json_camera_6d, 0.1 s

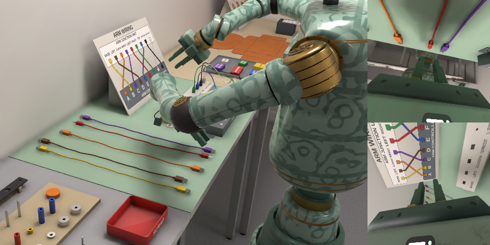R -31 -216 1575, -71 46 53, 65 72 25, 23. L 64 55 1384, 61 78 11, 36 -41 84, 23. Base. Camera 729, 7 -89 -45
{"right": {"position": [-0.031, -0.216, 1.575], "rotation": [0.263, -0.524, 0.810, 0.651, 0.716, 0.252], "gripper": 0.023}, "left": {"position": [0.064, 0.055, 1.384], "rotation": [-0.699, 0.474, 0.535, 0.365, -0.407, 0.837], "gripper": 0.023}, "base": [0.000, 0.000, 0.000]}

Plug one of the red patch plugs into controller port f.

{"right": {"position": [-0.031, -0.218, 1.577], "rotation": [0.364, -0.403, 0.840, 0.601, 0.791, 0.119], "gripper": 0.023}, "left": {"position": [0.063, 0.055, 1.384], "rotation": [-0.702, 0.470, 0.534, 0.363, -0.409, 0.837], "gripper": 0.023}, "base": [0.000, 0.000, 0.000]}
